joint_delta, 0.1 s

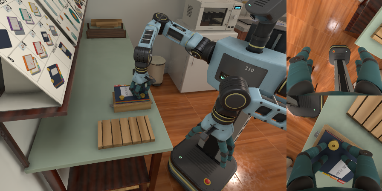R joints -38 112 35 115 -77 78 -149, 419 -327 890, 0 0 -100, 99 11 0, 36, tips 18 -26 131, 19 26 132, -19 26 131, -19 -25 131. L joints 99 30 -82 87 -83 103 -32, 500 114 982, 0 0 -100, 0 -100 0, 112, tips 19 66 131, 19 -66 131, -19 -66 131, -19 66 131. Torso joints 602. Base. Camera 900 213 1449, -53 -57 -62, -76 65 6

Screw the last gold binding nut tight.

R473503525489497502349500t500500500m500499500r500500500 B500500500
